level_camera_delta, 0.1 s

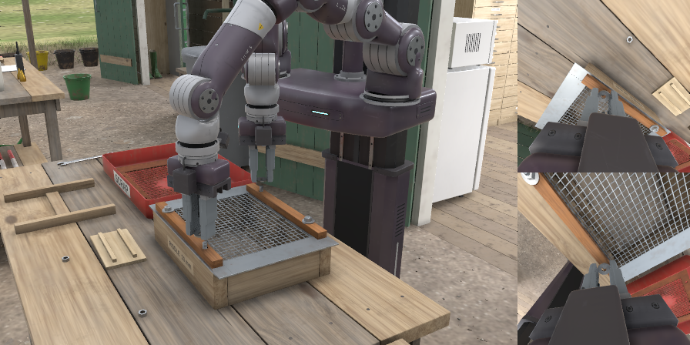R 5 405 1092, 0 100 -1, -100 0 -8, 23. L -99 404 833, -1 100 0, -84 0 54, 21. Base. Camera 532, 0 34 94, 100 0 0

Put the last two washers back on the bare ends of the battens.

R500505503500500500477 L502505503500500500479 B500500500
